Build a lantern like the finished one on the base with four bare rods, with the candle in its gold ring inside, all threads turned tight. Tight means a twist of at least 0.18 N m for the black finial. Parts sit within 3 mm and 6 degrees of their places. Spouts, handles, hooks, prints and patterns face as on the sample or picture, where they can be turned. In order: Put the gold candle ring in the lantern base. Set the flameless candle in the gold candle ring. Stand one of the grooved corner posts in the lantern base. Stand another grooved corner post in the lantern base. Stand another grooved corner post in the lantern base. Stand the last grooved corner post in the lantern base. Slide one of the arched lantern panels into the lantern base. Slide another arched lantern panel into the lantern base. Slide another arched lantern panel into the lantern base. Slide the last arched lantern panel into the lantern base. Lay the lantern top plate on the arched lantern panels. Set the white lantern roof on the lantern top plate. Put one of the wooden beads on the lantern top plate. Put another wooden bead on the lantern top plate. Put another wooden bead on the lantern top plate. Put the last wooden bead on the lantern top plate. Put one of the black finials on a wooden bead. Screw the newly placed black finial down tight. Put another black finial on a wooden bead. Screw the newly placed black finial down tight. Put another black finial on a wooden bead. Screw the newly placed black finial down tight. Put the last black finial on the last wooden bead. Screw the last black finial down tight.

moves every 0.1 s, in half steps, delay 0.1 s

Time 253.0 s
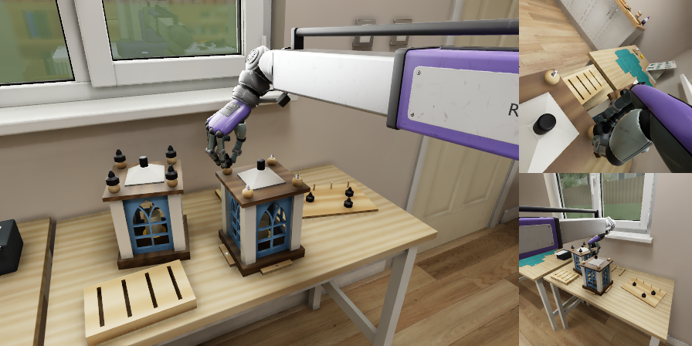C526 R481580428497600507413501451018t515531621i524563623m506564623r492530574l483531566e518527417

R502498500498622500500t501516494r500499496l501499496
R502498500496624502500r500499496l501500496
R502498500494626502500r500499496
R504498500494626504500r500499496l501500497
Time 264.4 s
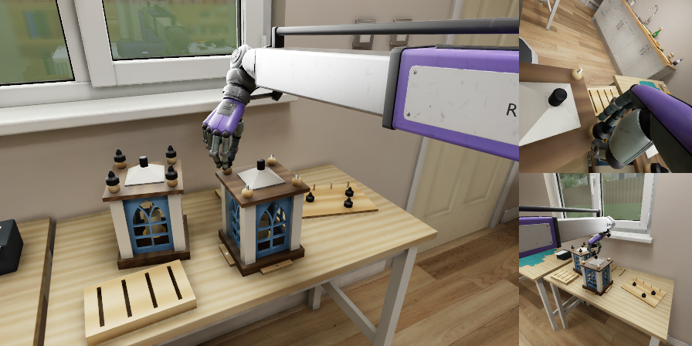C526 R481580428493600503458500409030t515525622i523570623m506570623r492531578l482532570e505527431

hold
Rt500503500i500497500m500497500
R502498500500502500500t500504500i500495500m500495500
Rt500504500
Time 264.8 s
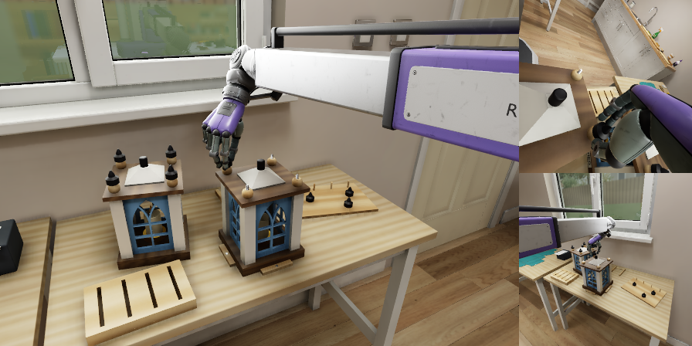C526 R481580428493600503459500409025t515528622i523568623m506567623r492531578l482532570e505528431

Rt500504500i500495500m500495500
R502498500500502500500t500499500i500495499m500495500
R502498500500506500500i500496500m500501500
R504498500500516500500t501507498m500497498r500500499
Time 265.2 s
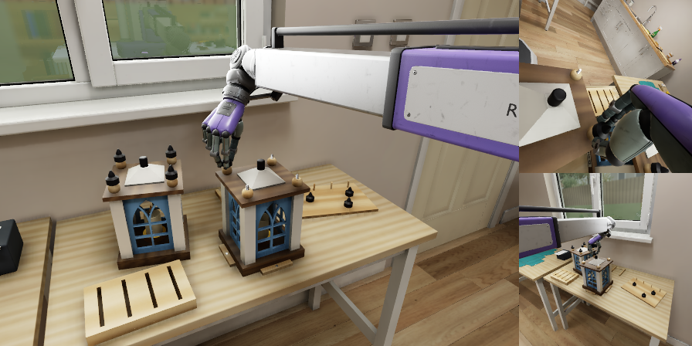C526 R480580428493600503457500410021t515528622i524564623m506564623r492531578l482532570e505528431

R504498498502530502500t502514496i499494499m500494497r500499496l501499497
R504498498502552502500i499493498l502499496
R502498498502576502500t502511497r500499496
R502498498500598500500i499493498m499494498r500499496l502499496
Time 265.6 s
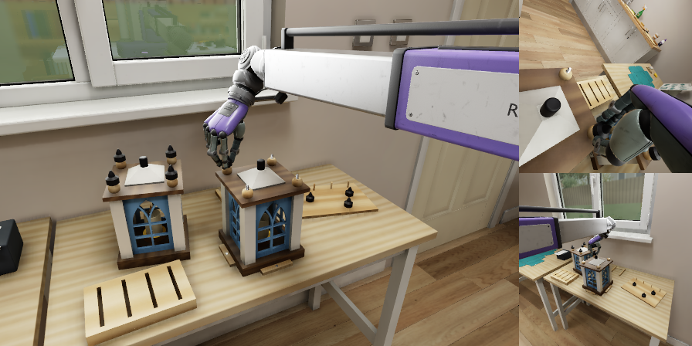C526 R481580428494600506430500429018t515531621i524564623m507564622r492530575l483531566e513528425

R502498498500614500500t502513495i498492498m499493497r500499496l501499496
R502498498498622500500t502515495i498491498m499492497r500499496l501499496
R502498498498624500500t502516495r500499496l501500496
R502496500496626502500i498490498r500499496
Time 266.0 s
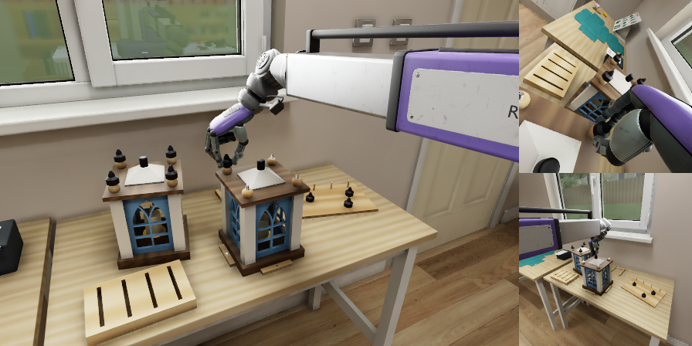C526 R481580428500600506401501490017t514531621i524564623m505563622r492529571l484530562e520527412

R502498500494626502500r500499496l500500498
R502498500494624504500r500499496l500500498
R502498500496622506500
R502498500498622508500
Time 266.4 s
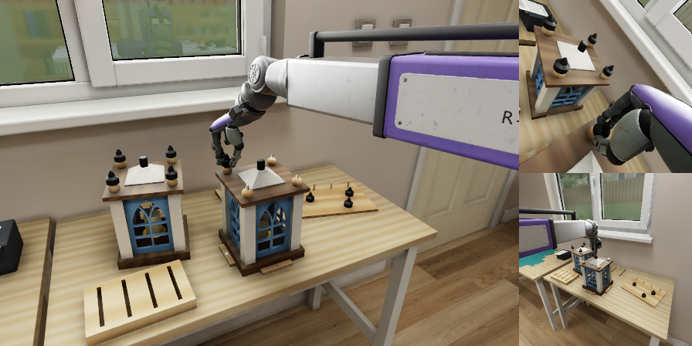C526 R481580428502600500427501568017t515532621i524564623m505563622r492528567l484530558e518527393

R504498500498624508500r500500497l500501499
R504498498500626508500
R504498498502628508500
R502498498502626506500
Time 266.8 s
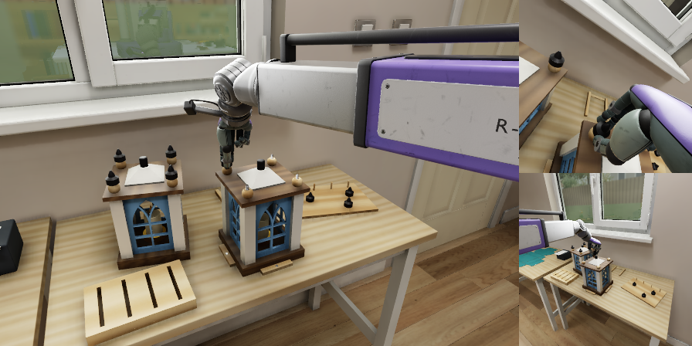C526 R481580428493600500513501599017t515532621i524564623m505563622r492528565l483531556e501528381

R502498498502626502500
R502498498502626500500r499501498
R502498498500626498500
R502498500498626498500
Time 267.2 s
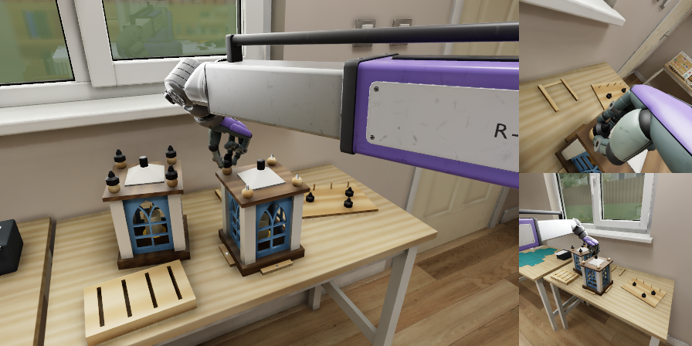C526 R481580428494600507583501556017t515531622i524564623m505563622r492528564l483531556e481528388

R500498500496626496500
R500496500494600496500
R502496500496554496500t502516494m501494498
R502496498498518498500
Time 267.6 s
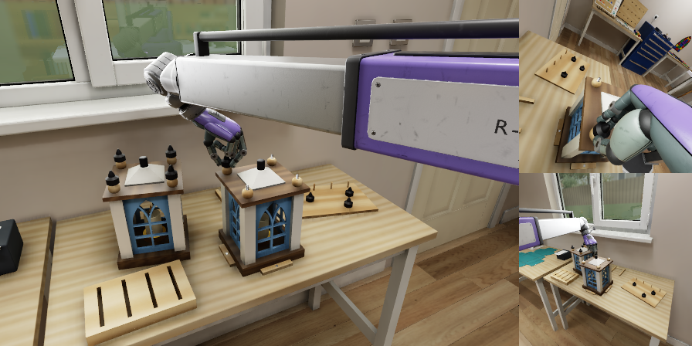C526 R480580428500600507600500494017t514531622i523563623m505563622r492529564l483531556e470528404

hold
hold
R504498498498500500500
hold
Rt501508497i499495499m500497499r500500499
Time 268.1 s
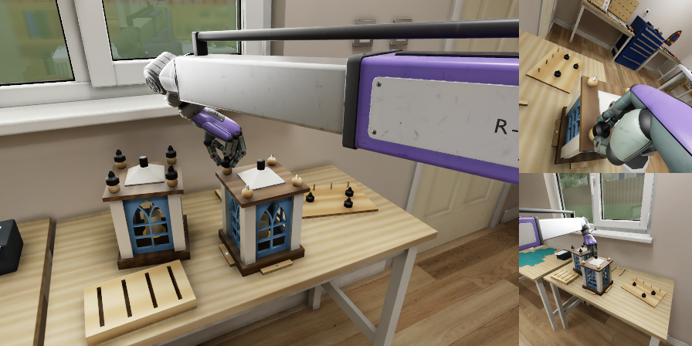C526 R481580428501600506600500493017t514531622i524563623m506563622r492529564l483531556e470528405

Rt500501500i500501500m500501500r500499500l500500499
R502498498500496500500t500499500r499500500l499500500
R502498500502492500500i500501500m500501500r500501500l500500501
R502498500502480500500m500501500r500501500l501500501
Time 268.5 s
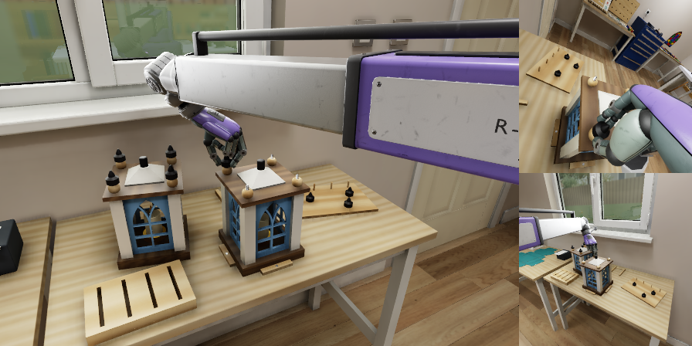C526 R481580428501600506600499495021t514529622i524565623m506564622r491528564l482531556e470528404

R504498498502462502500t500499500i500501500m500502500l501500500
R504498498502436502500t500496500i500505500m500505500l500500501
R504496498502408502500t500495500i500505500m500506500r500501506l500499505
R504496498502388500500t501496500m500503500r500501507l500500509
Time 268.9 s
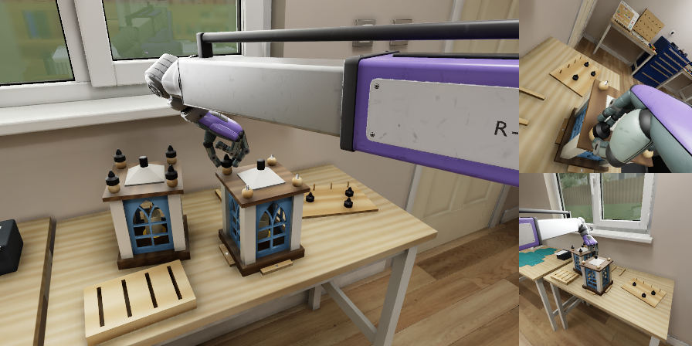C526 R481580428497600507594500535029t514526622i524569623m506569623r492529566l482531558e476528394

R504496498502380500500t501499500i500501500r500501504l500500506
R504498500500380500500r500501503l500500505
R504496500500380500500t500501500r500501503l500502507
R502496500500378498500
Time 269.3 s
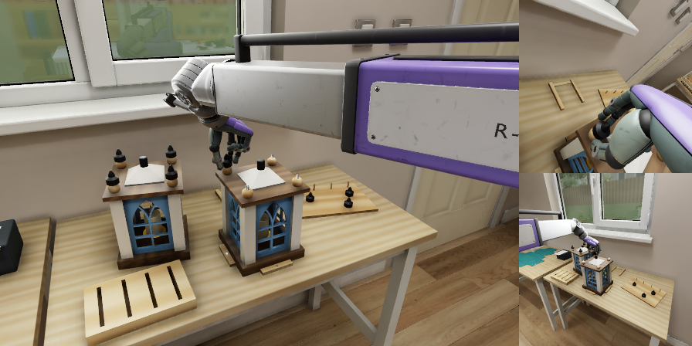C526 R481580428494600502539501592031t515525622i524570623m506570623r492530573l482531566e494528382

R502496500500378496500r499501503l500502504
R502498500502380494500r499501503l500501502
R502498500504380494500
R502496500506380494500r500500501l501500501
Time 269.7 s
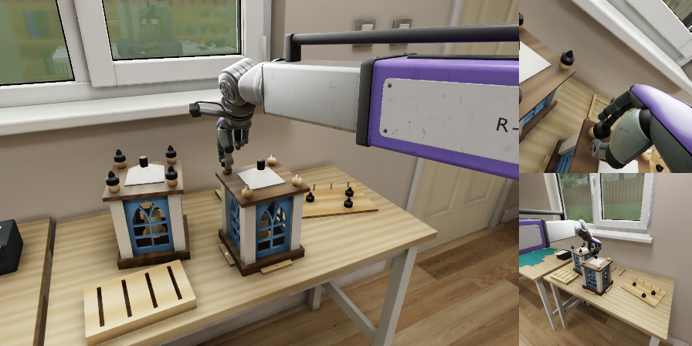C526 R481580427500600499459501591030t515525622i524570623m506570623r491532577l481532570e511527384

R502496500506378494500
R502496500506378496500
R502498500506380500500
R502496500506380502500
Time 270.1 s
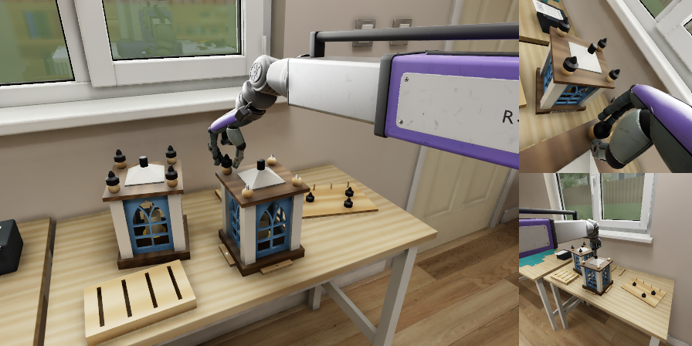C526 R481580428503600505405501532030t515525622i524570623m506570623r491532578l482532570e520527398

R502496500506378502500
R504496500502378502500
R504496500500378502500
R504496502498380502500
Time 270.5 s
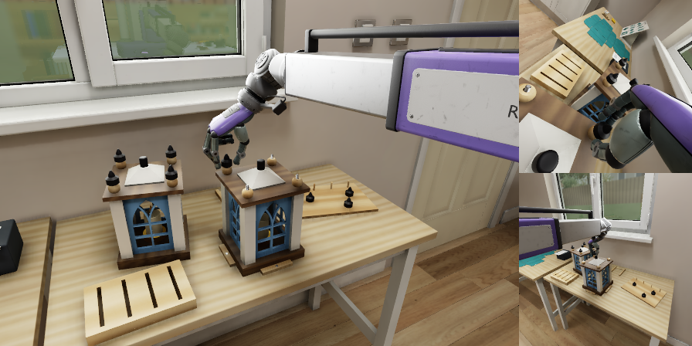C526 R481580428498600509408501461030t515525622i524570623m506570623r491532578l482532570e519527413

R502496502496378500500
R502496502496404498500
R502496500496448498500
R502496498
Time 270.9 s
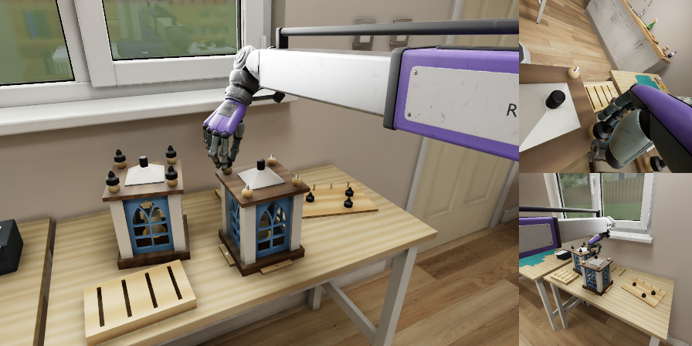C526 R481580428492600504457500410030t515525622i524570623m506570623r491532578l482532570e506528431

hold
hold
Rt500503500i500495500m500497500
Rt500505500i500493500m500496500
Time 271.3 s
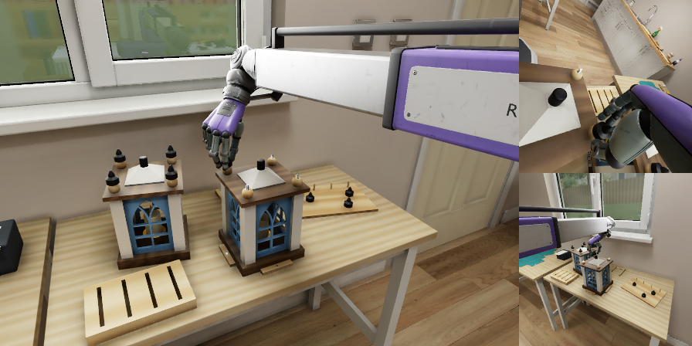C526 R481580428493600503458500409029t515526622i524569623m506569623r491532578l482532570e505528431

Ri500493499m500496500
Rt500504500i500493499m500496500
R502498500500504500500t500499500i500499500m500496500
R502498500500510500500i500501500m500496500
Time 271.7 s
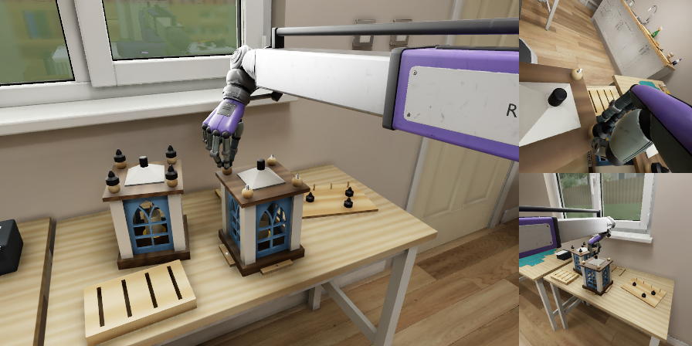C526 R481580428493600503457500410021t515528622i524564623m506564623r491532578l482532570e506528431

R502498498500522500500t500502500i499499500m500500499
R504498498500538502500t501510498i499495499m500497499r500499498l501500499
R504498498502564502500t501515495i499492498m500494497r500499496l502499496
R502498498502588502500t501513496r500499496
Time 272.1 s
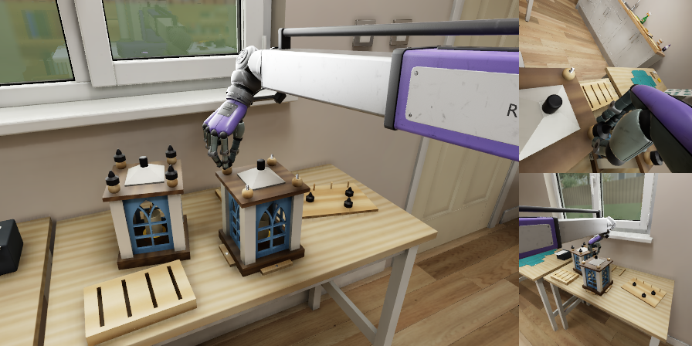C526 R481580428494600505436500424019t515530622i524563623m507564623r491531576l482532569e511528427

R502496498500606500500t502513496i499492498m499492497r500499496l502499496
R502496498498618500500t502515495i498492498m499491497r500499496l502499496
R502496498498624500500t502517494i498491498r500499496l501499496
R502496498496624500500t503518494m500490497r500499496l501500496
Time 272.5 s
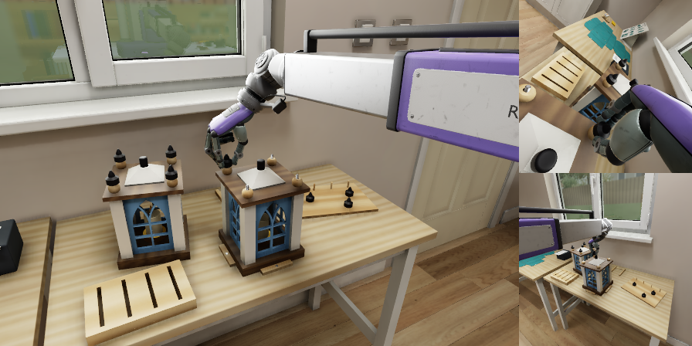C526 R481580428500600506400500491018t514531622i524562623m506564622r492530572l483530563e521528409

R502496500496624502500t503517494r500499496l501500497
R502498500494624504500i498490498r500499496l501500497
R504498500494624506500m499490496r500499496
R504498500494624506500
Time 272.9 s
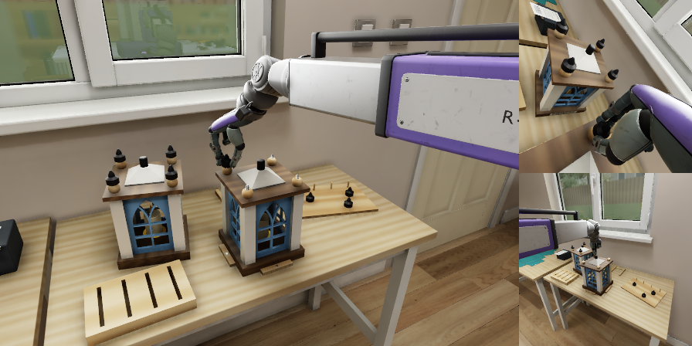C526 R481580428501600500427501568018t515531622i524562623m507564623r492529568l484530559e518527391

R504498498496624506500r500500496l500501499
R504498498498624508500
R504498498502624508500
R504498498502626506500
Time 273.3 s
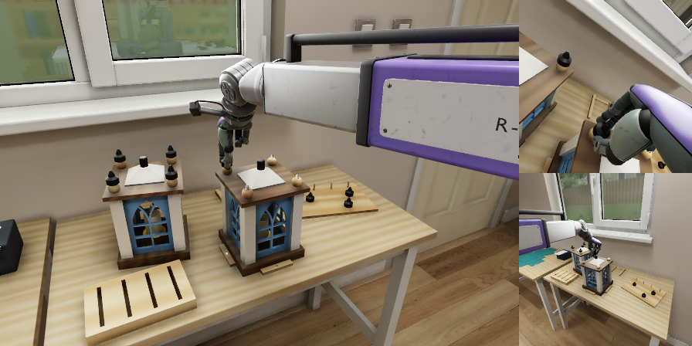C526 R481580428493600499502501600017t515531622i524562623m506563622r492529565l483531557e504528382

R502496496502626502500
R502496496502626500500
R502496496502626498500
R502496498500626498500
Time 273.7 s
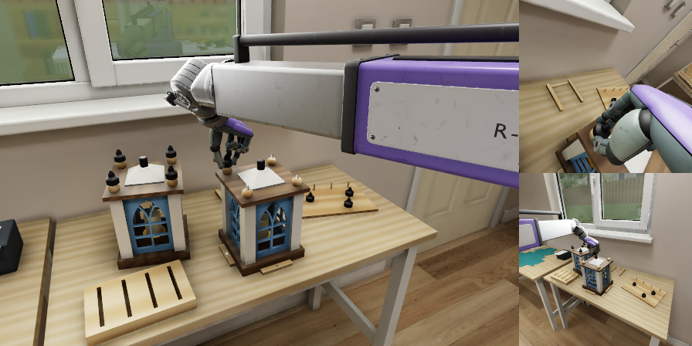C526 R481580428493600507577501564017t515530622i524562623m506563622r492529565l483531557e483528386

R500496498496626496500
R500496498494616496500
R500496500494576496500
R500496500496534498500
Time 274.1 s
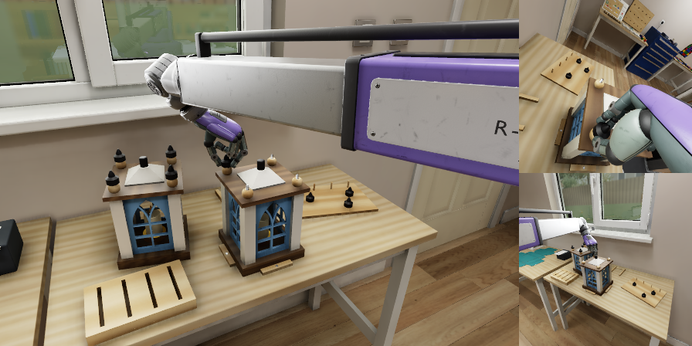C526 R481580428500600507600500496017t515530622i523562623m506563622r492529565l483531557e471528404

hold
hold
Rt501514496i499494499m500494498r500500498l501500500
R502496498500496500500t500505499i500498500m500498500r500500499l501500500
R502496498500492500500t500499500i500501500m500501500r500500501l500500501
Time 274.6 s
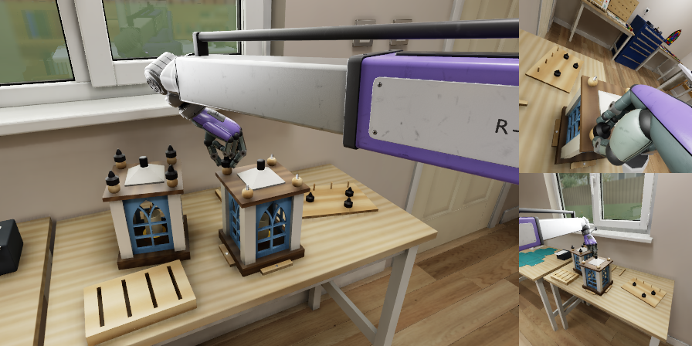C526 R481580428501600506600500492018t514530622i524562623m506563623r492529565l483531557e470528405

R502496498500488500500r500500501l500500501
R502496498502472500500
R502498498502450500500t500499500i500501500m500501500r500500499
R504498498504420500500t500497500i500502500m500503500
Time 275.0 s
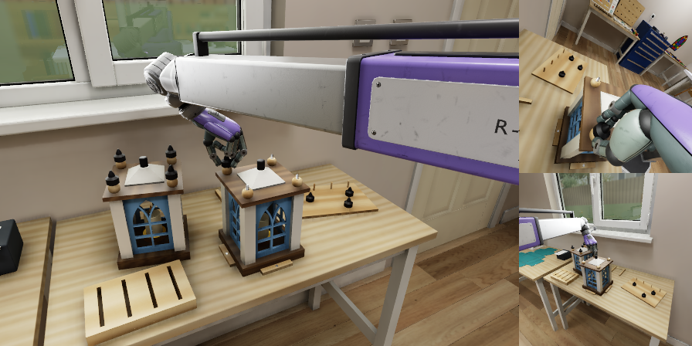C526 R480580428500600507600500506021t515528622i524564623m506565623r492529566l483531557e472528400

R506498498504396502500t500495500i500507500m500506500r500500503l500500502
R506496498502382502500t500497500m500504500r500500505l500500505
R504496498500378500500i500504500r499502508l500500507
R504496500500378498500r499502507l500502509
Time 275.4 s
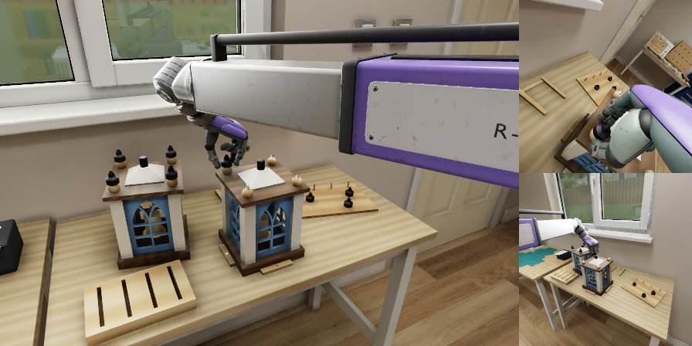C526 R481580428495600506579501561031t515524622i524570623m506570623r492528568l483530560e482528388

R504498500500380498500i500499500
R504498500500378496500r500501503l500501505
R502498500500378494500r500501502
R502496500502380494500l500501502
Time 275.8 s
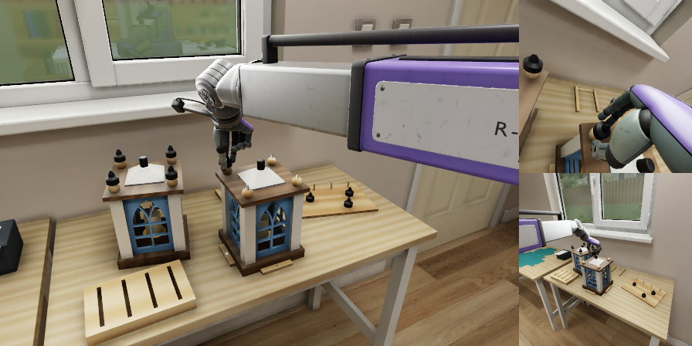C526 R481580428495600500509501600031t514524622i524570623m506570623r492531576l482532568e501528381

R502496500504380494500l500501502
R504496500506380494500
R504498500508380496500
R504498500508378498500
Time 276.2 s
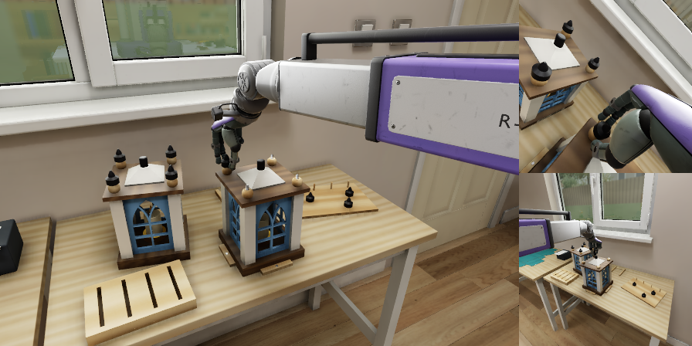C526 R481580428503600501426501567031t514524622i524570623m506570623r491532578l482532570e518527392

R502498500506378500500
R502496500506380502500
R502496500504378502500
R504496500502376502500
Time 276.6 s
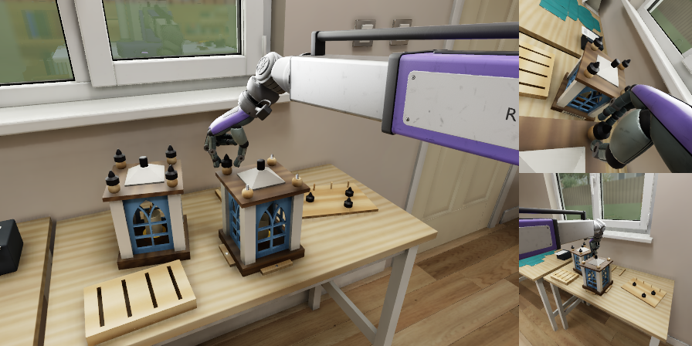C526 R481580428500600508400501492031t514524622i524570623m506570623r491532578l482532570e520528410

R504496500498376502500
R504496502496380500500
R504496502496388498500
R502496502496424498500
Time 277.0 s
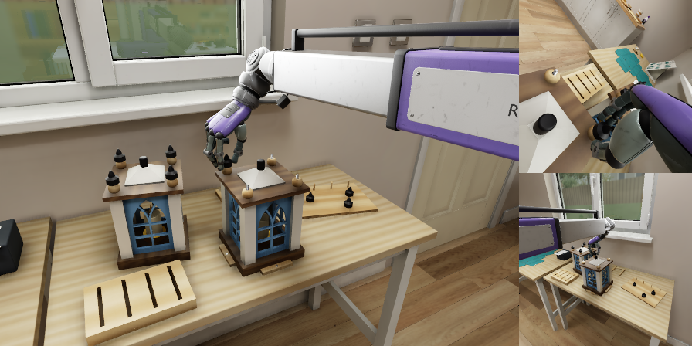C526 R481580428493600506438501421031t514524622i524570623m506570623r491532578l482532570e509528429

hold
R504496498498492500500
hold
hold
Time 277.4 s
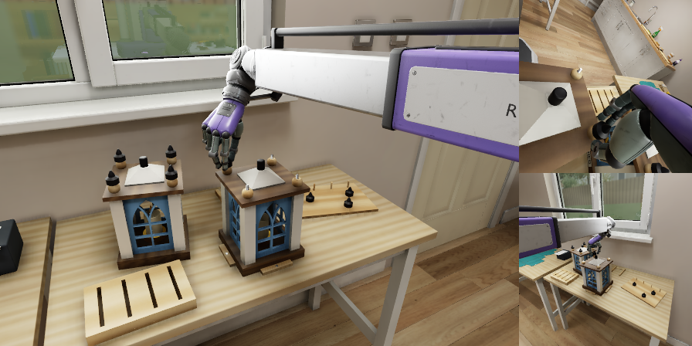C526 R481580428493600503459500409031t514524622i524570623m506570623r491532578l482532570e505528431

R502498500
Rt501504500i500494500m500497500
Rt501506500i500493500m500495500
R502498498500502500500t500505500i500492499
Rt500505500i500496499m500495500
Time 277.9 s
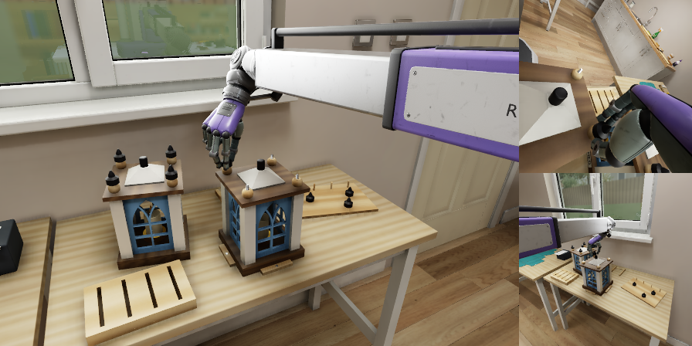C526 R481580428493600503459500409022t515528622i524565623m506566623r491532578l482532570e505528431

R502498500500504500500t500500499i500499500m500495500
R502498500500506500500m500495500
R502498498500514500500t500505499i499498500m500499500
R504498498502528500500t501512497i499494499m500497498r500499497l500500498
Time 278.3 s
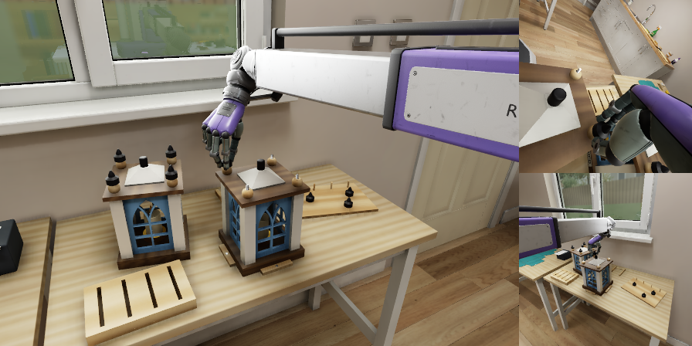C526 R480580428493600503456500410021t515528622i524565623m506563624r491532578l482532570e506528431

R504498498502550500500m500496498r500499496l501499496
R502498498502576502500t502512496i499494498m500494497r500499496
R502498498500598502500t503514496i498493498m500493497r500499496l502499496
R502498498500616500500t503515495i498492498m500492497r500499496l501500496
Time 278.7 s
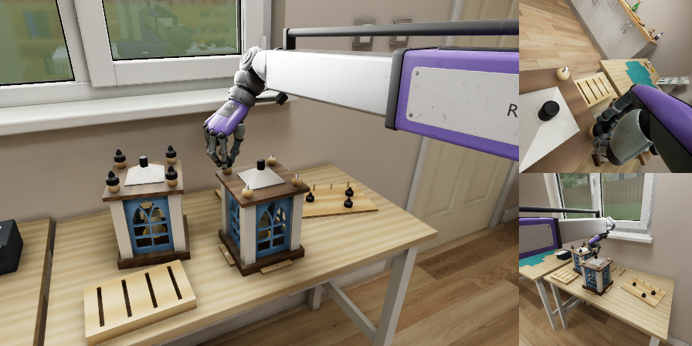C526 R481580428495600506425500434018t514531622i524564623m506563623r492531575l483531566e515528422

R502498498498624500500t504517494i498491498r500499496l501500496
R502498498498626500500t504518494i499490498m500492497r500499496l501500496
R502498498496624502500r500499496l501500496
R502498498494624504500t503517494m499491496r500499496l500500496
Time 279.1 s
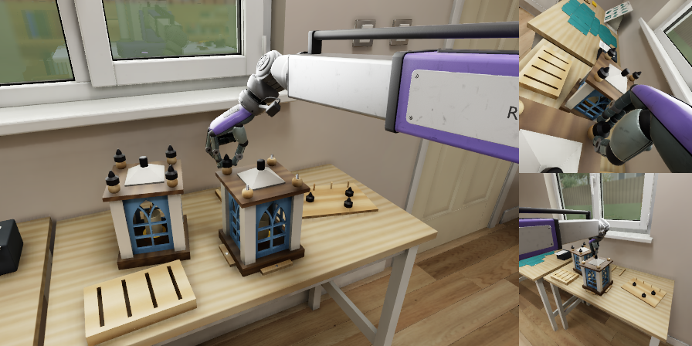C526 R481580428502600505401501511017t514531622i524564623m507563623r492529570l484531561e521528402

R502498498494624506500r500499496
R502498498494626506500r500500496
R502498498496624508500
R502498498498626508500
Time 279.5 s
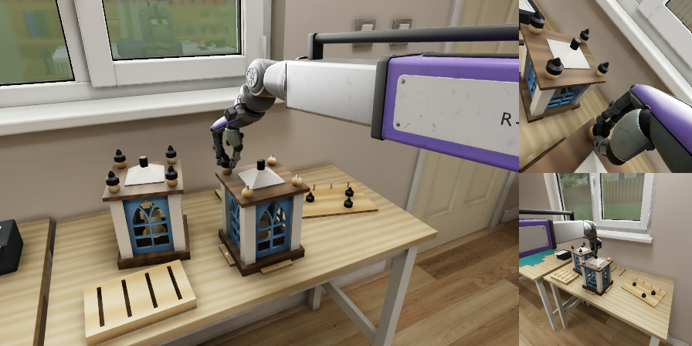C526 R481580428500600498443501582017t514531622i524564623m506563622r492529566l483531557e513528386

R502498498500624508500t504517494r500500497
R502498498502626508500
R502498498504626506500
R500498498504626502500
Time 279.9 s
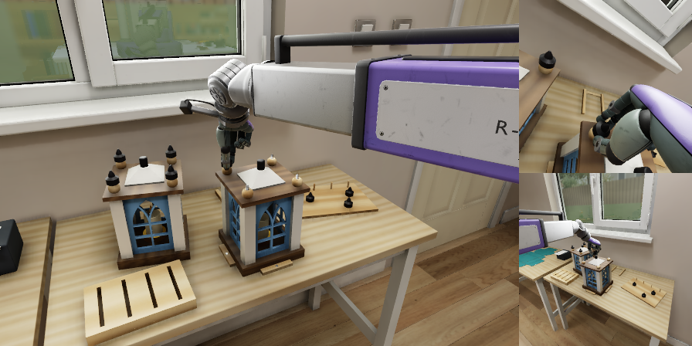C526 R481581428492600501524501597017t514531622i524564623m506562622r492529564l483531557e496528381

R500498500502624500500
R500498500500626498500
R500496500498626498500
R500496502496624498500
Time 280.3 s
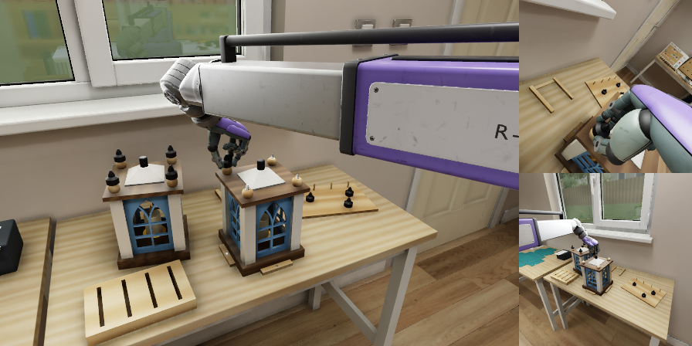C526 R481581428495600508589501546017t515531622i524564623m506562622r492529564l483531557e477528393

R500496502496600498500t504517494m500493497
R500496502496554496500
R502496500498518498500
hold
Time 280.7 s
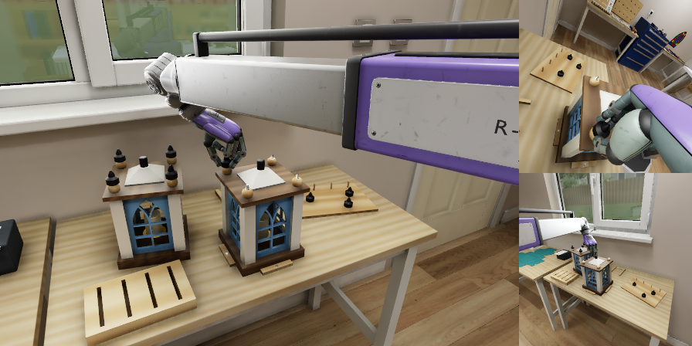C526 R480581428501600507600500493017t514531622i524564623m506562622r492529564l483531557e470529405

hold
Rt503512497i498492498m500495499
hold
Rt502506498i499496499m500497499r500500499
R504498500500498500500t500500499i501500500m500500499r500500501
R504498500500496500500r499500500
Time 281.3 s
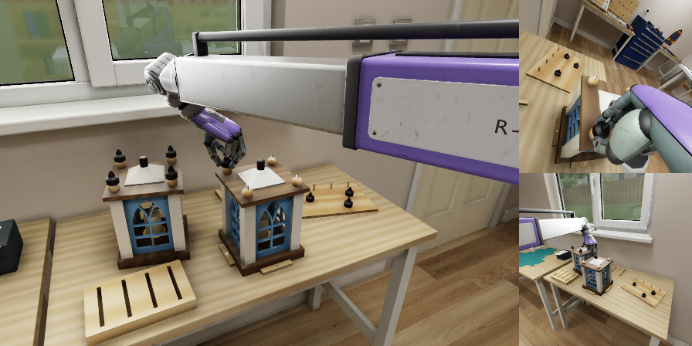C526 R480580428500600507600500493018t515531622i524564623m506563623r492529564l483531557e470528405

R502498500500492500500t501500500i500501500m500501500r500500499
R502496500502480500500t501500500i500501500m500501500r500500499
R502496498502462500500i500502500m500502500
R504498498502436500500t500496500i500505500m500505500r500500501
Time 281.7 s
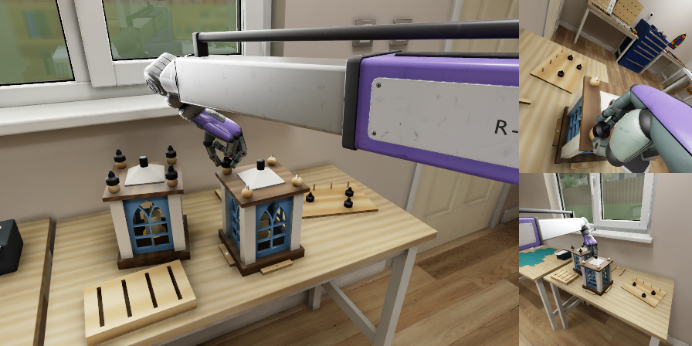C526 R480580428500600507600500502022t515529622i525566623m506564622r492528565l483531557e471528401

R504498498502408502500m500507500r500500504l500500502
R506498498502390502500t500497500i499503500m501505500r499502509l500500509
R504496498502382502500m501501500l499500506
R504496498502380500500r499502506l500500505
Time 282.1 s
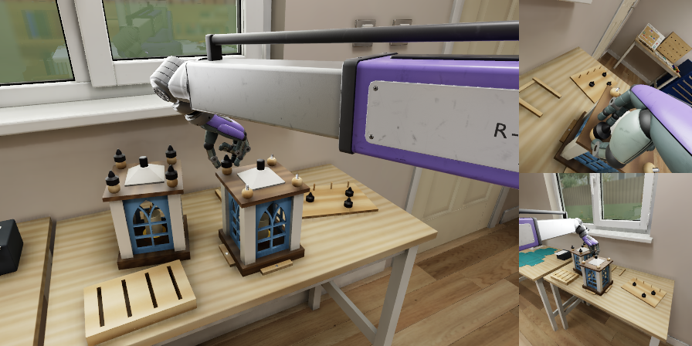C526 R481581428495600506580501561031t515525622i524570623m506571622r492529572l483531562e484528386

R504496500500380498500r500501503l500500502
R504498500500380496500r500501504l500501506
R502498500500382496500l500502506
R502498500502380494500
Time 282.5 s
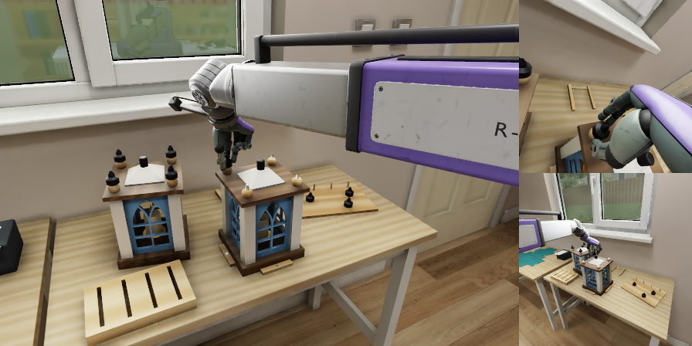C526 R481580428495600500510501600030t515525622i524570623m507570622r491531577l482531568e503528382

R502498500502382494500
R502498500504380494500l500500501
R502496500506380496500
R502496498508380496500
